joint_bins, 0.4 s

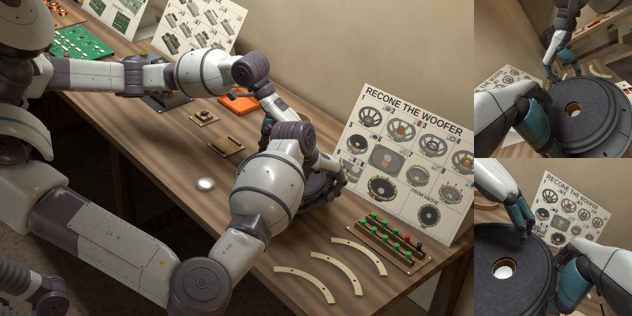R joints 95 46 -62 101 55 -77 40, 811 -183 125, -6 0 -100, 98 18 -6, 69, tips 17 12 153, 30 104 155, 6 101 154. L joints 87 30 -50 97 66 -70 2, 792 -5 136, 3 -12 -99, -63 77 -11, 112, tips 21 9 153, 30 -124 154, 6 -124 154. Torso joints 425. Base. Camera 215 -1285 1172, 26 75 -60, 95 -30 3

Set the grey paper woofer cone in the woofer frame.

127 128 128 128 128 129 128 143 128 128 128 128 128 128 128 128 128 127 127 128 127 127 129 128 209 128 128 128 128 128 128 128 128 128 128 128 128 128
